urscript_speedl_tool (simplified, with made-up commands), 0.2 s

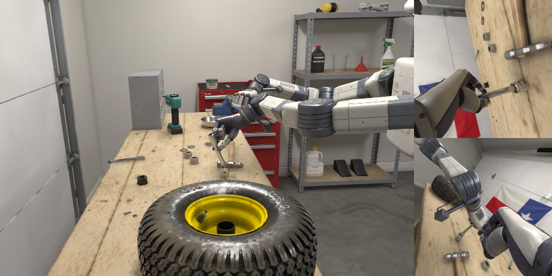R 134 316 1338, -29 82 -50, -42 -58 -70, 0, tips 21 44 80, 17 48 125, 6 43 74, -10 40 67, -22 38 59. L 29 395 1200, -52 65 -56, 69 -7 -72, 4, tips 14 -33 125, 16 -58 126, 7 -45 62, -10 -43 56, -22 -42 51. Base. Camera 511, -1 29 96, 100 2 0

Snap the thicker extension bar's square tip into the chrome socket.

right: speedl(in_tool([0.000, 0.000, 0.000, 0.00, 0.00, 0.00]), a=5)
right: rq_move(255)
right: set_thumb([0.000, 0.000, 0.000])
right: set_index([0.000, 0.000, 0.000])
right: set_middle([0.000, 0.000, 0.000])
right: set_ring([0.000, 0.000, 0.000])
right: set_little([0.000, 0.000, 0.000])
left: speedl(in_tool([0.016, 0.013, -0.018, 0.15, -0.24, 0.02]), a=5)
left: rq_move(255)
left: set_thumb([0.000, 0.000, 0.000])
left: set_index([0.000, 0.000, 0.000])
left: set_middle([0.000, 0.000, 0.000])
left: set_ring([0.000, 0.000, 0.000])
left: set_little([0.000, 0.000, 0.000])
set_base([0.000, 0.000, 0.00])
